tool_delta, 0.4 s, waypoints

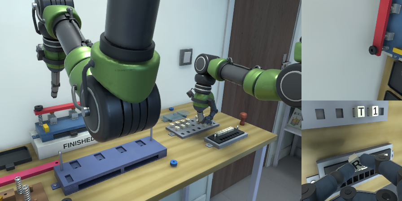R 243 392 865, 39 88 29, 70 -48 52, 0, tips 0 -5 144, 12 18 147, -12 -21 98. L -312 169 723, -48 55 68, 32 83 -45, 126, tips 0 75 145, 12 -74 147, -12 -74 147. Base. Camera 471, 1 34 94, 100 -2 0

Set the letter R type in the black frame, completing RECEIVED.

R478487503494468546500t500504498i500491497m500500500 L500500500 B500500500
